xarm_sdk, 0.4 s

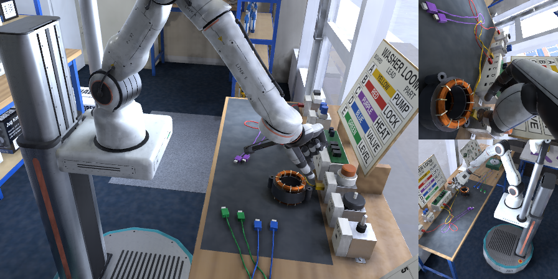R 654 -21 944, 52 0 -85, 10 99 6, 10, tips 24 45 176, 22 89 178, 10 63 92, -14 60 82, -31 58 75. Base. Camera 433 -894 1555, -9 85 -52, 99 12 3
arm.set_servo_cartesian([653.6, -20.9, 944.0, 176.0, 31.4, 172.4])
arm.set_gripper_position(63)
arm.move_thumb(23.7, 44.6, 175.9)
arm.move_index(21.7, 89.0, 177.6)
arm.move_middle(9.6, 63.1, 92.1)
arm.move_ring(-13.9, 59.6, 82.3)
arm.move_little(-30.8, 57.5, 74.8)
base.move(0.0, 0.0, 0.0)

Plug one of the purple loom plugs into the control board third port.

arm.set_servo_cartesian([625.4, 6.3, 961.3, 175.7, 37.5, 156.9])
arm.set_gripper_position(170)
arm.move_thumb(21.5, 33.1, 176.6)
arm.move_index(21.1, 99.2, 177.6)
arm.move_middle(8.9, 62.4, 101.8)
arm.move_ring(-13.8, 58.3, 91.8)
arm.move_little(-29.8, 56.1, 81.5)
base.move(0.2, 0.0, 0.0)
